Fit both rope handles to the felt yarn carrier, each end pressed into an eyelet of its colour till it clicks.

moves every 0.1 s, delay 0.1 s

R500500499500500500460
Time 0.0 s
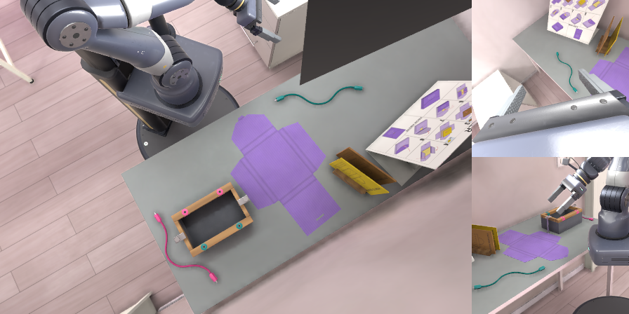C580 R527698379576565499502496400110e423624332

R500501499500502500500
R501503498500504500500
R502507497500507500500
R503511496500512500500
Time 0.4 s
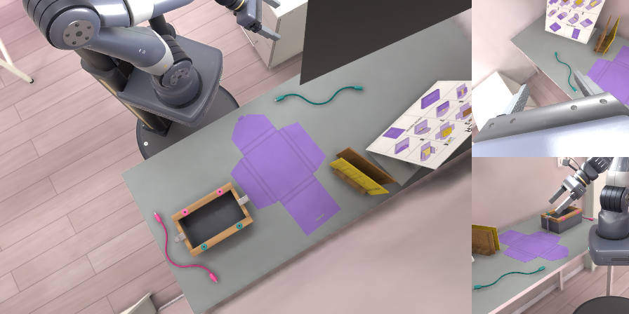C580 R527699378576565496498496400087e425624332

R504514495500515500500
R504515494501517499500
R504516493501519499500
R504516493500519500500
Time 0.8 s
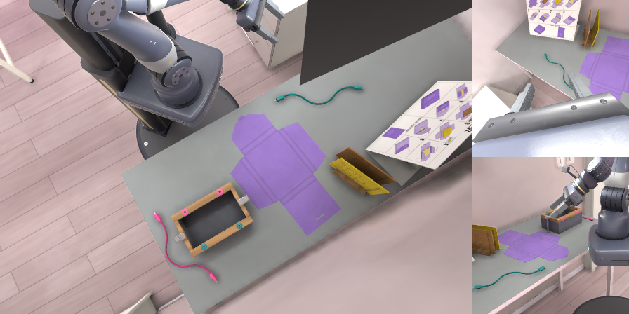C580 R529706376573564476471497404070e438619342

R504517493500519500500
R504517493501519500500
R504517493501519500500
R504516493500518499500
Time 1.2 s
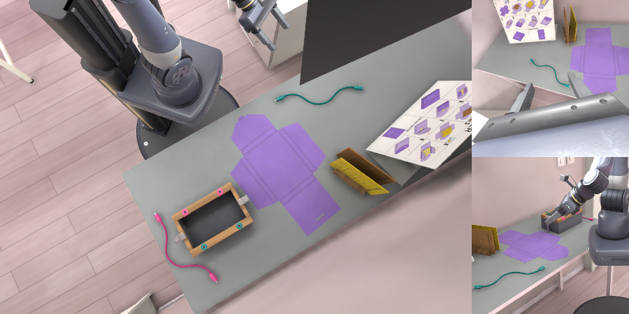C580 R531713373564565459448498415070e448618352

R504516493500518499500
R503516493501519500500
R503517493501519500500
R504517493500518500500
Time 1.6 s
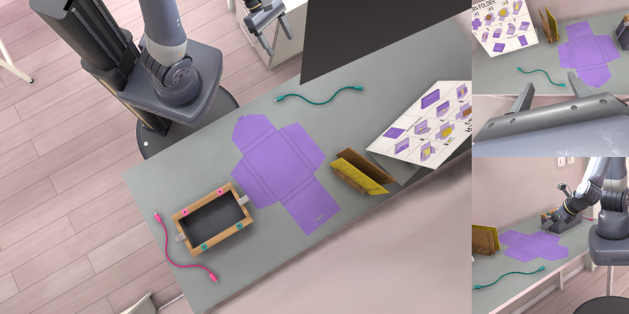C580 R532720371551565443426499432070e461619364

R504517493500519500500
R503516494501519500500
R503516493501519499500
R503517493500519499500
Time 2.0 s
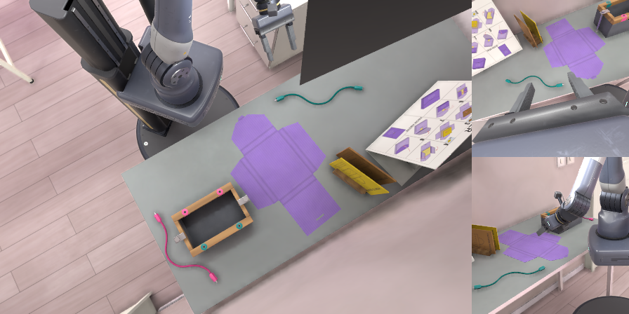C580 R534727369533565432410499456070e473623373

R503517493500518500500
R503516493501518500500
R503516493501518500500
R503517494500519500500
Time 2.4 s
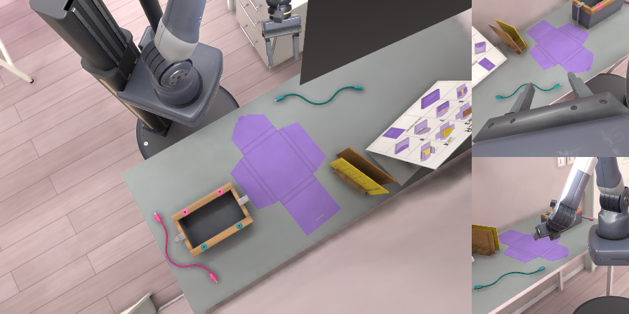C580 R536734366514565426402500482070e485629379

R504517494500519499500
R504516494501518499500
R503516493501519500500
R503516493501519500500
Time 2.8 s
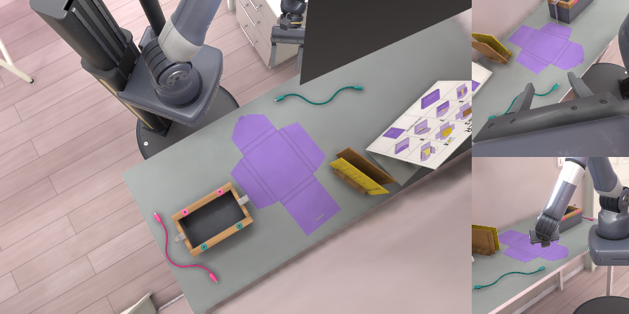C580 R538742364492566425401500511070e496636381

R503516494501518499500
R502516494500518499500
R503517494500519500500
R503517494501519500500
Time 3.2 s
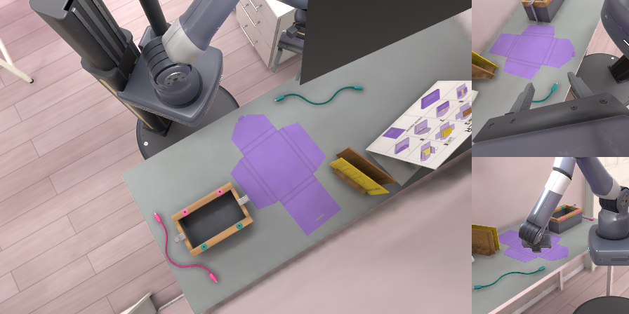C580 R539749361472566430407501538070e507644380

R503516494501519499500
R503516494501518499500
R503516494501518500500
R503516495500519500500
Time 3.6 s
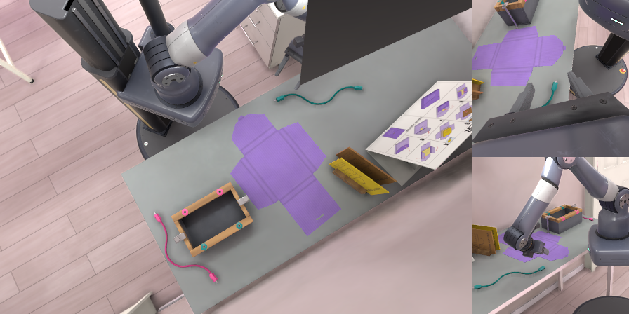C580 R541757359454567442422500562070e516651376

R503516495500519499500
R503517494501518499500
R502516494501517500500
R502514495500516500500
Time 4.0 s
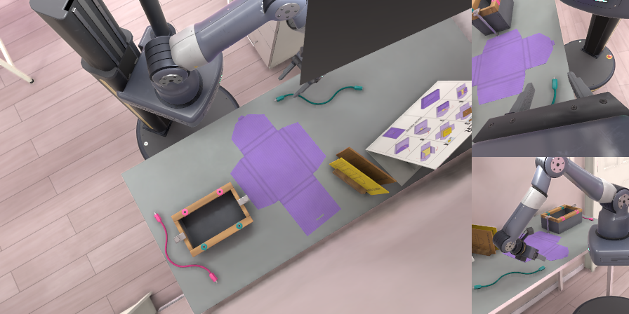C580 R543764357440568457442500582070e524659371

R502510497500513499500
R501507497501509499500
R500503498501504500500
R499501499500502500500
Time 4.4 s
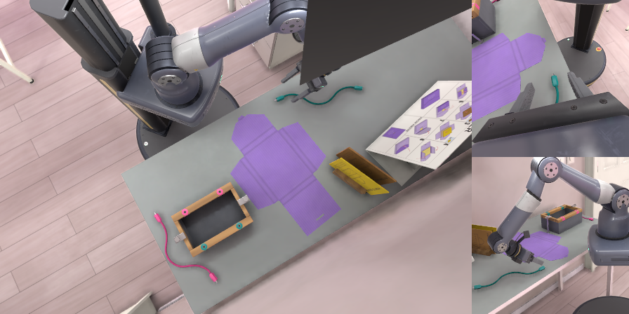C580 R544768355434568469457500590070e528665366

hold
hold
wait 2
R498499499
hold
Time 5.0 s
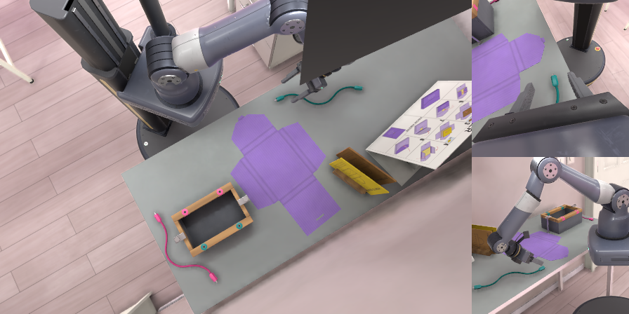C580 R544768355434568469458500591070e528665365

hold
R498500500500500500468
R496503499
R493508498
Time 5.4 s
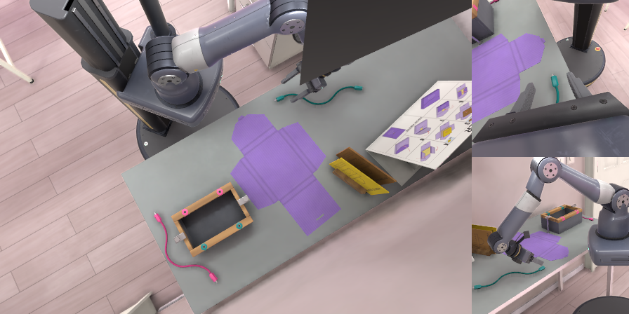C580 R544769355434568469458500591063e528665365

R490515497500499501500
R488520497
R490520497500500501500
R494518498
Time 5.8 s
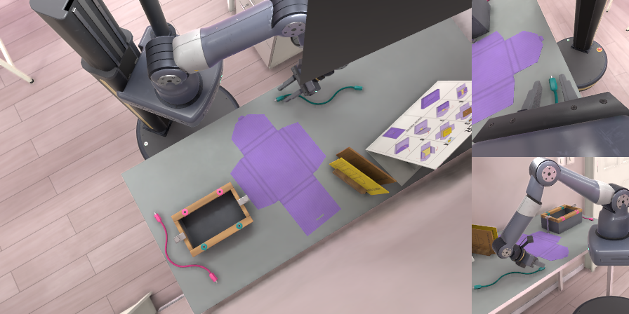C580 R540776354433567468457500590038e530668365

R497515499
R498511499
R499505499
hold
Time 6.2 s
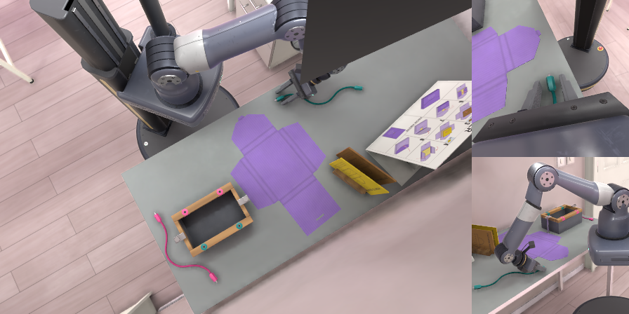C580 R539782354432567468457499590038e532672366

hold
R499499500500500500462
hold
hold
hold
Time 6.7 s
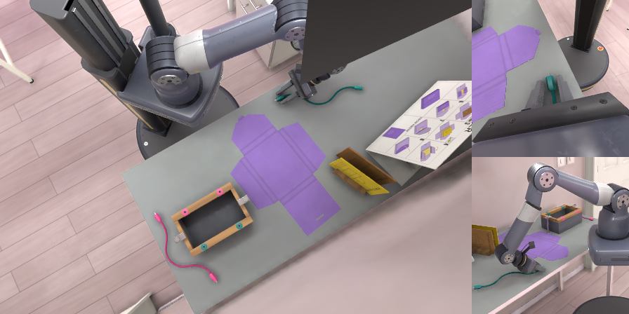C580 R539782354432567468457500590024e532673366

hold
hold
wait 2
R498494498499500499500
R497487497499501498500
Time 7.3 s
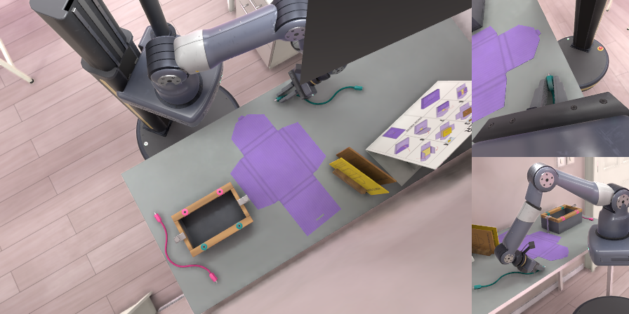C580 R539782354432567468457499590016e532673366

R493478492496505496500
R490472487493509493500
R487467483492512491500
R485465481491513490500
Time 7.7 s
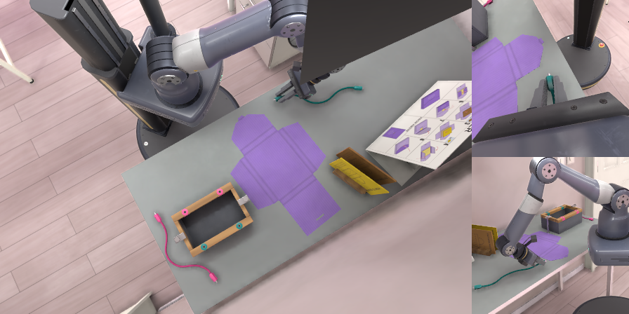C580 R536772350435570470466509594016e525659361

R483466479490513490500
R482469477490512490500
R481472474491513490500
R479476471491513490500
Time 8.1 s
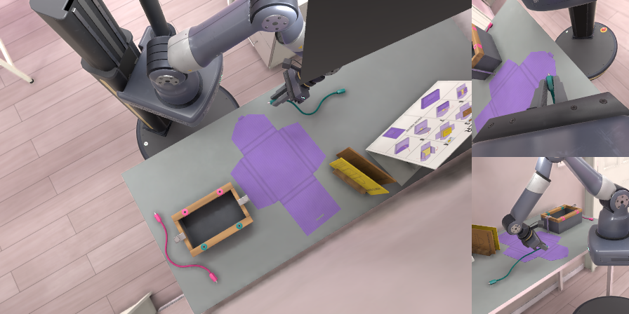C580 R530759342440575471485525596016e516647356

R477481469490513490500
R476486467490512490500
R476492466491512490500
R476496466491513490500
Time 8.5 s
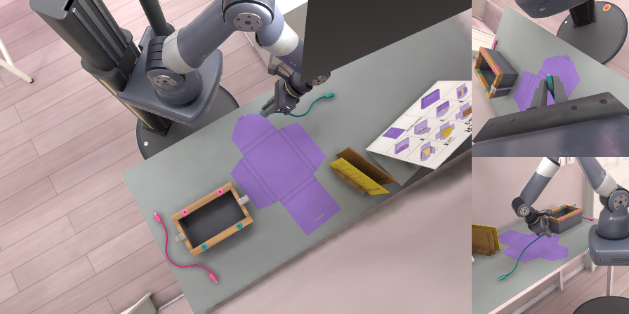C580 R520751328447580472509538592016e504636349

R476498466490513490500
R476498465490512490500
R476499465490512490500
R476499465490513490500
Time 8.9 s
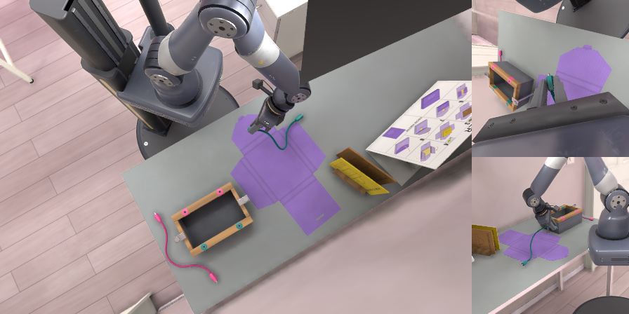C580 R510750313454583470532547582016e494630342

R476499466490513490500
R476499466490513490500
R476499465490512490500
R478500465491512490500
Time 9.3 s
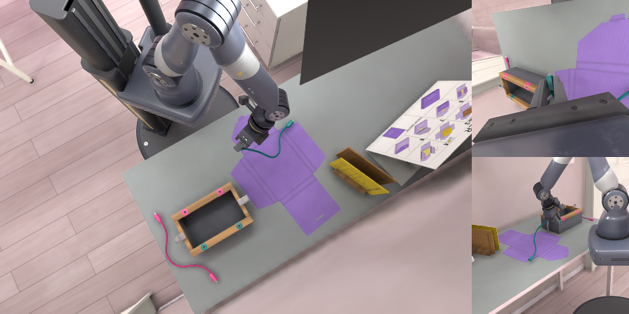C580 R500750298460586467555551566016e486627336

R478500465491513489500
R479499464490513490500
R480499463490512490500
R482500463490512490500
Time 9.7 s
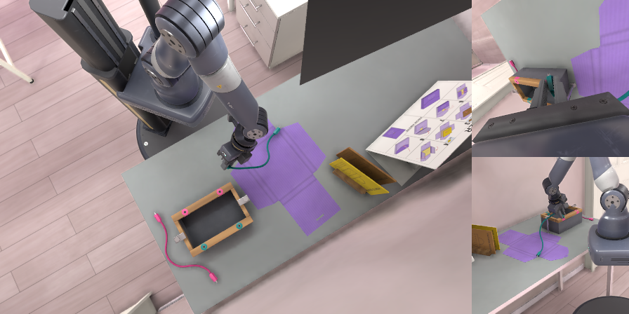C580 R490750283467586462574549547016e478626330

R483500462490513490500
R485500462490513490500
R486500460490513490500
R487500460490513490500
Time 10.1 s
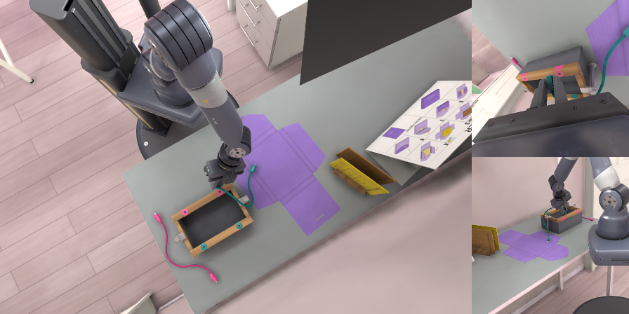C580 R483750266472585456587542525016e474626323

R489500461490513490500
R490500461490513490500
R491500460490513490500
R493500460490512490500
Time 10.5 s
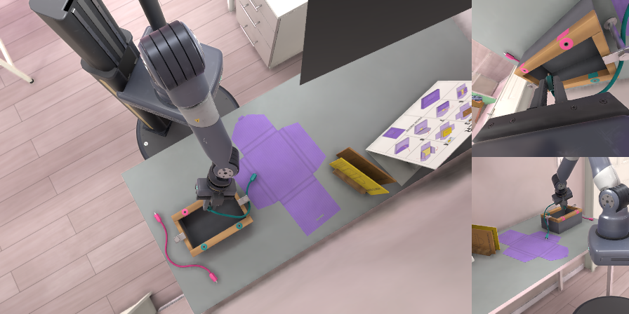C580 R478750249476582449596529501016e472629315

R494500459490512489500
R495500461490512490500
R496500463491512491500
R497500467492511492500
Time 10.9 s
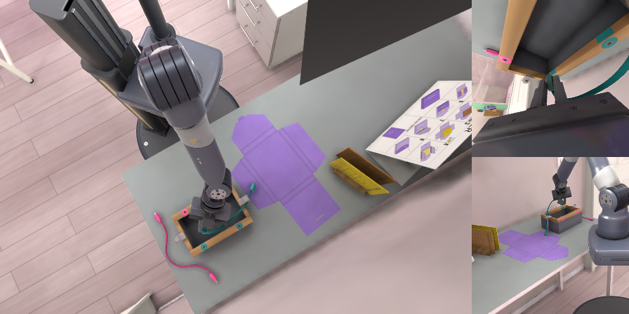C580 R475751231478578442597512480016e470633306

R498500476494508494500
R499500486496505496500
R499499493
hold
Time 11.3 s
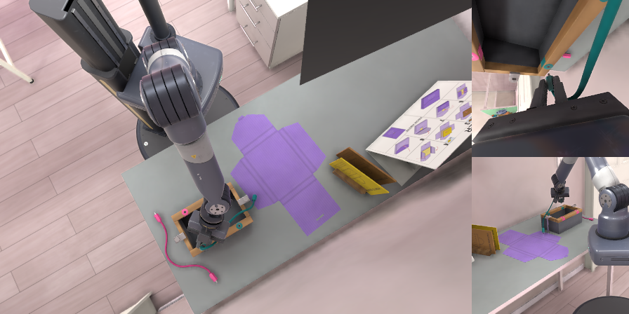C580 R474751220478575438594501467016e470637300

hold
hold
hold
R500500501
R501502501499500499500
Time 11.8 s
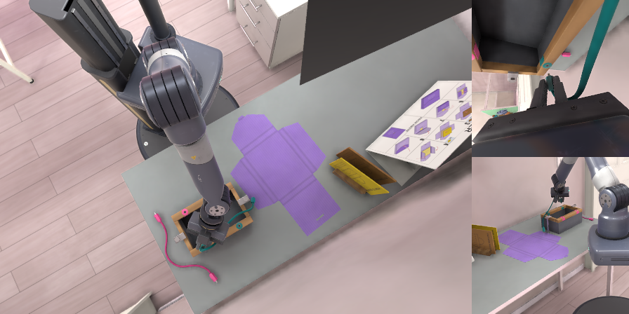C580 R474751220478575437594501467016e470637300

R501506502
R501508502499500499500
R501507501
R500506501
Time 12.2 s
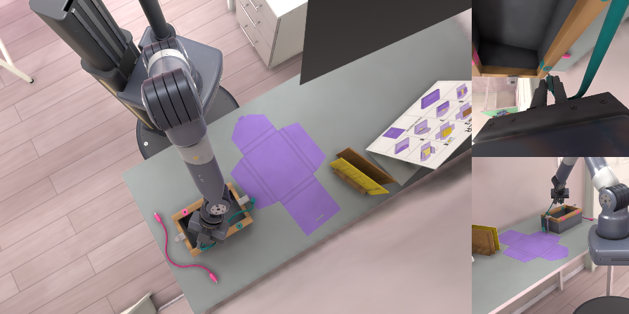C580 R475753220479574436594499467016e471638299

R500506501
R499506501
R500507501
R499510501
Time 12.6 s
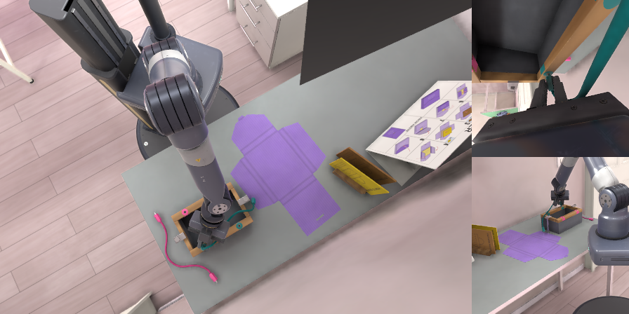C580 R475755220479574436594499467016e472640297

R500514501
R500516501
R500518500
R500516500
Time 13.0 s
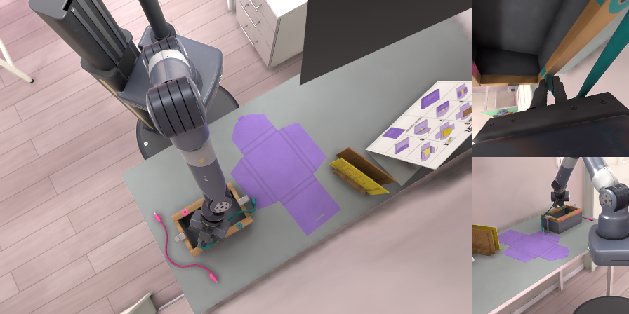C580 R475757220478572435594499467016e473641296

R500516501
hold
hold
R500512501
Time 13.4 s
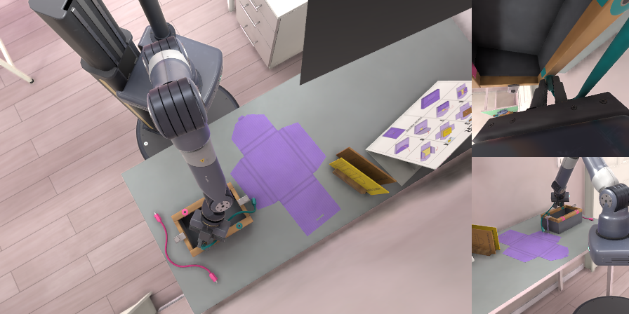C580 R475757220478572434594499467016e473642296

R500508500
R500503500
R500499501
hold
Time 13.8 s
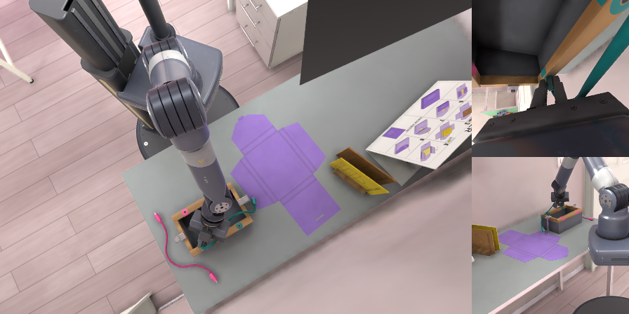C580 R475757220478573435594499467016e472641296

hold
R500500501
R500501501500500499520
hold
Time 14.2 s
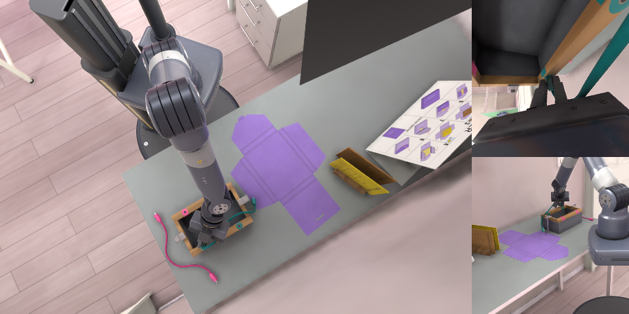C580 R475757220479574436594499467016e472641296

R500500500500500500500
hold
R500500501
R502499506
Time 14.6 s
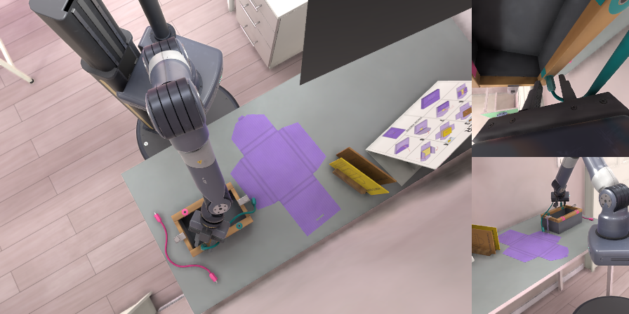C580 R475758220479574436594498467036e472641296

R504498512
R507495523
R510494532
R512494537
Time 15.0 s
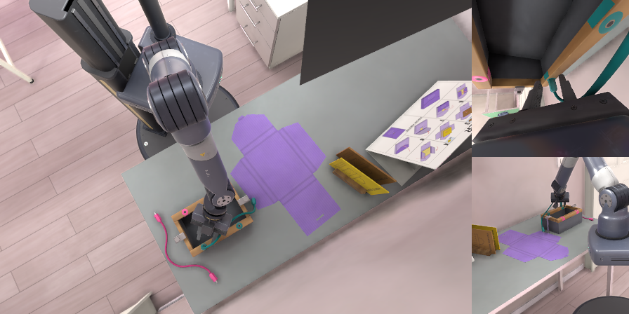C580 R477756227479574436594498467036e473639299

R511495535
R508496526
R505497516
R502499508
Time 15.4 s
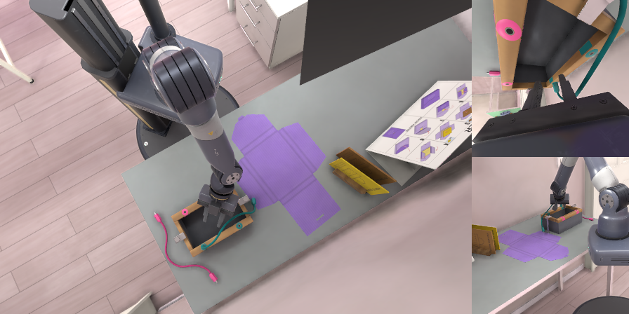C580 R481754240479574436594498467036e476635307

hold
hold
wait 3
R501500501
hold
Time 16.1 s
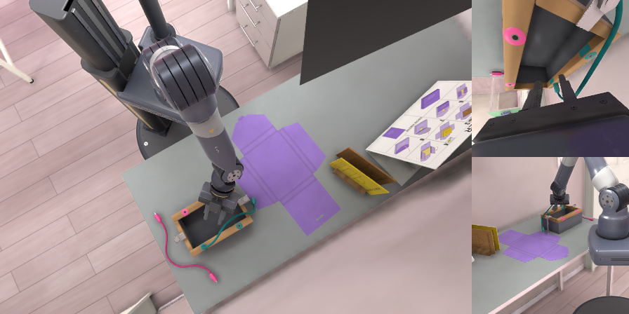C580 R482754241479574436594498467036e476634308

R500500500
hold
hold
R503499506501502501519
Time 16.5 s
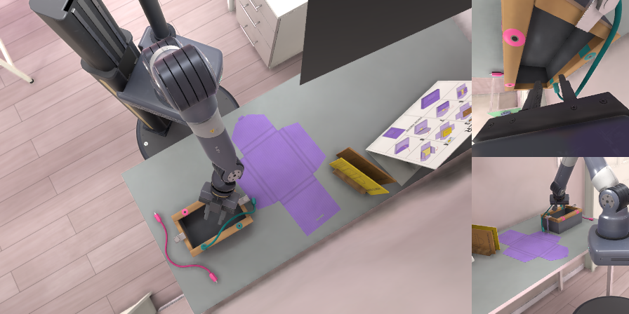C580 R482754241479574436594498467036e477634308

R506498513501505502500
R513497523502509503500
R519498532504513504500
R525500538505516505500
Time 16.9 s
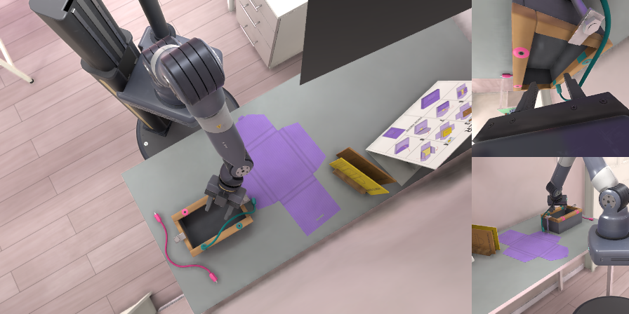C580 R487754251468575442589503455055e483634313

R529502540506517505500
R533506536506517505500
R536511531505518505500
R539519522505518506500
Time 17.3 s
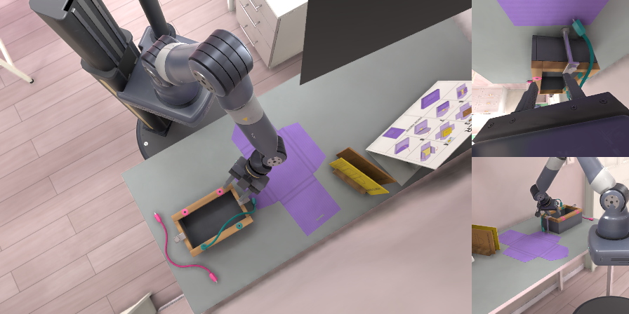C580 R499755265451576457576513437054e492637317

R541526512506517505500
R539529498506517505500
R535530488506517505500
R529530483505516504500
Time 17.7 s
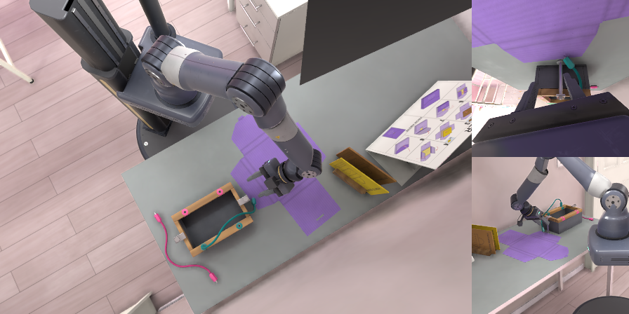C580 R517766268436574478556525421055e510654312

R524527480505515504500
R516519483503511503500
R509512489501506501500
R504505495500503500500
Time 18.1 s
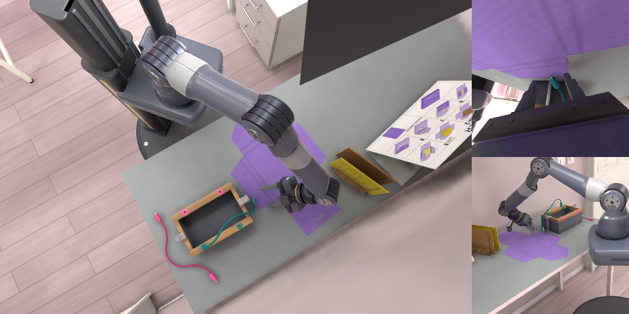C580 R526776261430571496538533413055e518676302

R501501498
hold
hold
R495500499500500500491
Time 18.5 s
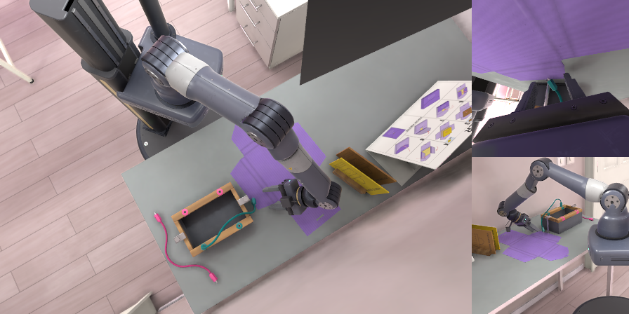C580 R527777261430571497537533413055e518680301

R490501498
R484501496499500500500
R481502495
R480503494
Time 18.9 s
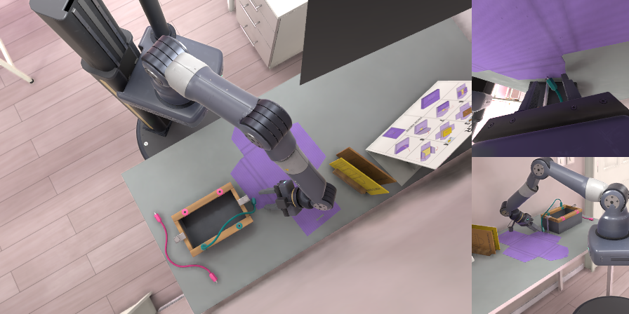C580 R522778259430571497537532413046e517678299

R483503495
R486502497
R490501497
R494500498499501500500
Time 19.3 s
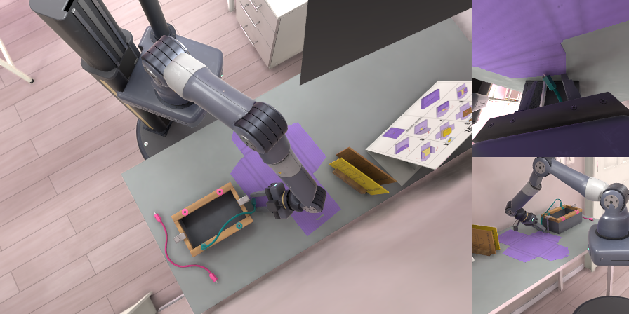C580 R516779257430571496537532413046e514677297

R497500500
R499500501500500500500
R499500500500499500460
R499500500500500500460
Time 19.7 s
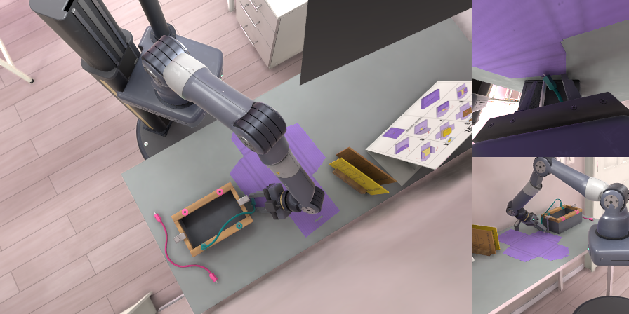C580 R515779257429571496536531412045e513676297

R499500501500500500460
hold
hold
R499500500500500499500
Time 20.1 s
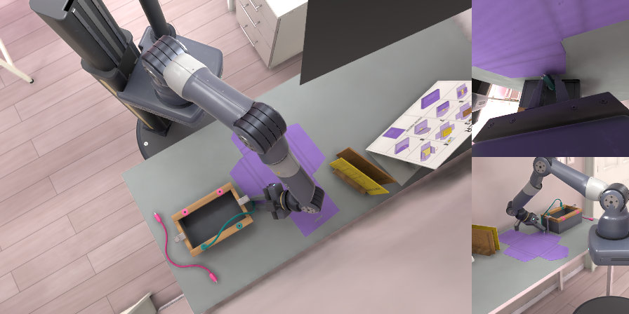C580 R515779257429570496536532412019e513676297

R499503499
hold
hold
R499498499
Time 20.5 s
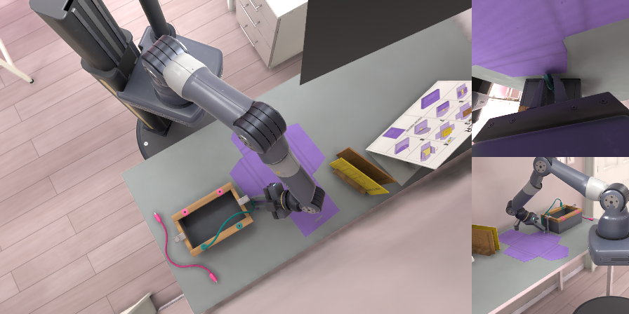C580 R515778257429571497536532412016e513676297

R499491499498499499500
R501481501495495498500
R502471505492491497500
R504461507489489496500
